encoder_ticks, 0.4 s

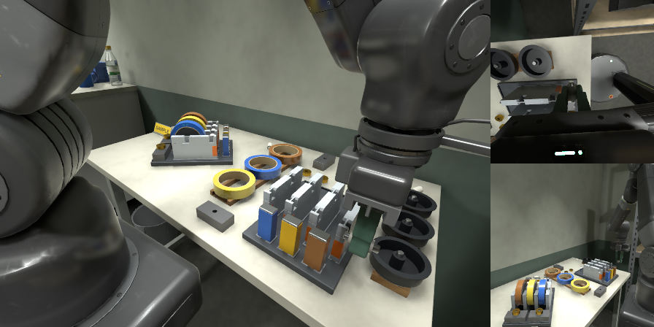R joints 44 30 110 -1 41 52, 280 -303 112, -1 -1 -100, -100 9 1, 15. Torso joints 463. Base. Camera 21 -290 331, 75 47 -46, 54 -84 1
2544,2388,3295,2039,2511,2641,15,463,0,0,2048

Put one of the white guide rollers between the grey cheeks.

2378,2332,3350,2049,2511,2813,0,463,0,0,2048
